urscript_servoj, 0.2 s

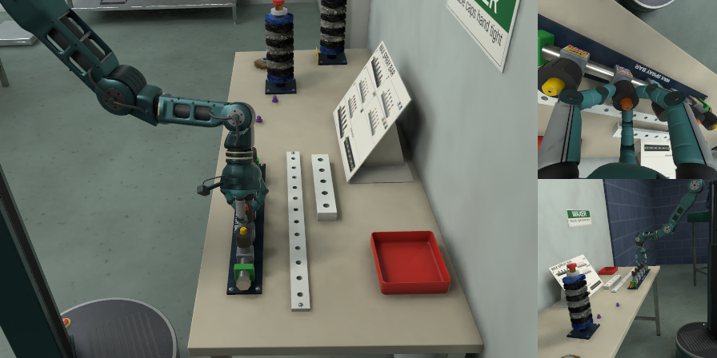R joints 33 31 56 -28 -84 -93, 459 -270 105, 10 19 -98, 45 87 21, 32, tips 0 -28 152, 19 11 152, -20 12 152. Torso joints 839. Base. Camera 143 -1209 895, 31 75 -58, 92 -40 -3
servoj([0.5784, 0.5347, 0.9705, -0.4844, -1.4646, -1.6295])
rq_move(199)
set_thumb([0.000, -0.028, 0.152])
set_index([0.019, 0.011, 0.152])
set_middle([-0.020, 0.012, 0.152])
set_torso([0.839])
set_base([0.000, 0.000, 0.0000])

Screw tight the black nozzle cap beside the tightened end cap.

servoj([0.5850, 0.5396, 0.9655, -0.4840, -1.4714, -1.6263])
rq_move(225)
set_thumb([0.000, -0.013, 0.146])
set_index([-0.001, 0.001, 0.141])
set_middle([0.003, 0.000, 0.138])
set_base([0.000, 0.000, -0.0003])
